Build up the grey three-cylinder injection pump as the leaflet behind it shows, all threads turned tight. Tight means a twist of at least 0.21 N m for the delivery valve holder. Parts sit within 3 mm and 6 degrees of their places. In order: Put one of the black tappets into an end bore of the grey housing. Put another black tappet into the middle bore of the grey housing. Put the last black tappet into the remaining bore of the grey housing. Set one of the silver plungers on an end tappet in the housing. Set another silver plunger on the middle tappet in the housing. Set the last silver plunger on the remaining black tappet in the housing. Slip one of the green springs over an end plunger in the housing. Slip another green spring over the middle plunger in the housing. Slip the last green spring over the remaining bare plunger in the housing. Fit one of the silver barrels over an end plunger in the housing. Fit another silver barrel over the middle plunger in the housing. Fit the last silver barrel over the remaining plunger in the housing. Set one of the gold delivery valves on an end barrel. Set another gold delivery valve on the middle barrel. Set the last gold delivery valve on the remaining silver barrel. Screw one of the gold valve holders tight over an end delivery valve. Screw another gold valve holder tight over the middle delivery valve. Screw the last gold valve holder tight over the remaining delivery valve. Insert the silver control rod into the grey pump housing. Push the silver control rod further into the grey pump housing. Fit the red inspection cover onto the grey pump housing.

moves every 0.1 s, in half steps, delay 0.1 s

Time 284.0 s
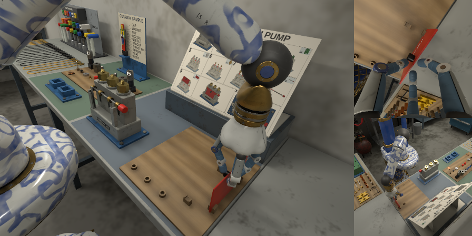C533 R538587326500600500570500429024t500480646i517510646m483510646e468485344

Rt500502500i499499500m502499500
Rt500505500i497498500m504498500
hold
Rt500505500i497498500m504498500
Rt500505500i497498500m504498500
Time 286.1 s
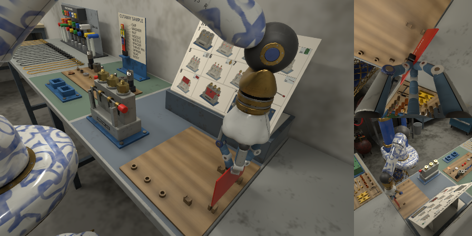C533 R537578326500600500571500430000t500492646i506505645m496505646e466483344

R446430527500462500500
R423456539499446502500
R413466544497438501500
R412468546499436502500
R410468545499436502500
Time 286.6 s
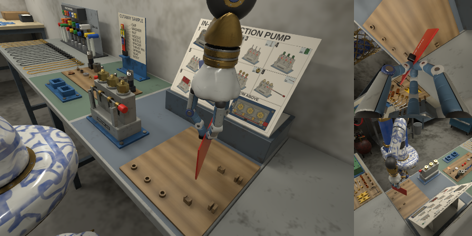C533 R519563335501600500595499468000t500492646i506505645m496505646e446468340

R410468545499436502500
R412468546499436502500
R412468546499436502500
R410466547499436502500
R410468547499438502500
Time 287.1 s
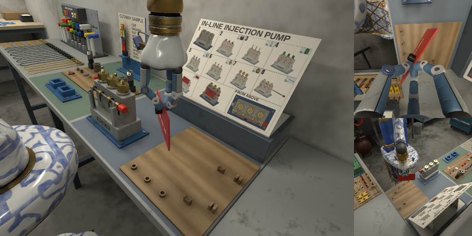C533 R495554347501600500596499528000t500492646i506505645m496505646e424459327

R412472554499444502500
R413478559501452503500
R415484566501462503500
R419490573499472502500
R423498579499484502500
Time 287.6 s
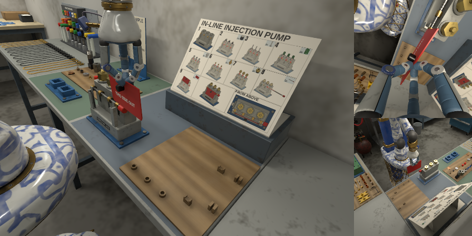C533 R471548363501600500574499567000t500492646i506505645m496505646e411458314

R426502582
R428504582
R431506581
R443506568
R457504550
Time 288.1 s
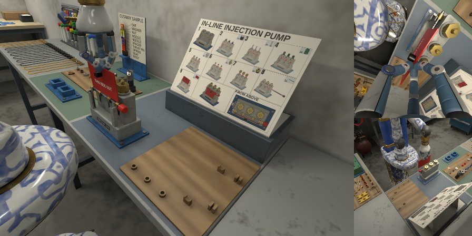C533 R451549384501600499571500570000t500492646i506505645m496505646e411457318

R475502528
R490500512
hold
hold
hold
hold
